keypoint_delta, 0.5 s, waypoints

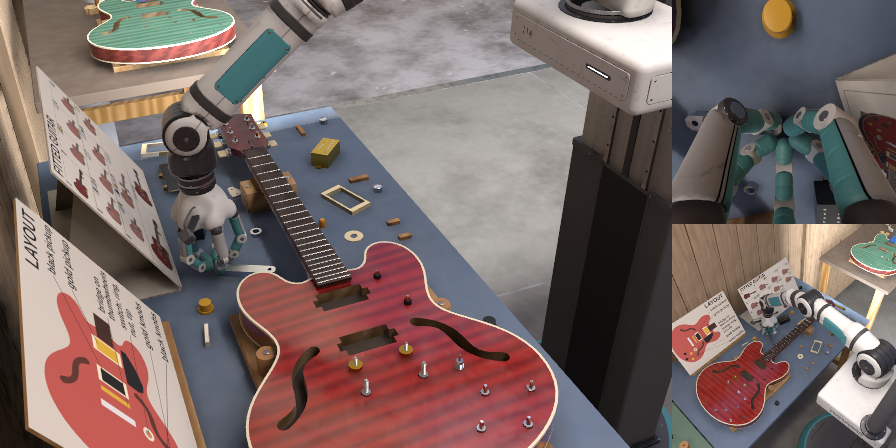R -231 782 1041, 6 100 -3, -52 6 85, 14, tips 0 -20 143, 12 -4 140, 8 11 141, -7 10 140, -17 -1 142. Base. Camera 802, -2 56 83, 100 3 0

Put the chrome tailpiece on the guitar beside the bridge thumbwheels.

R498502500502500496498500504t500499500i505499502m503504501r497504502l500496500 B500500500
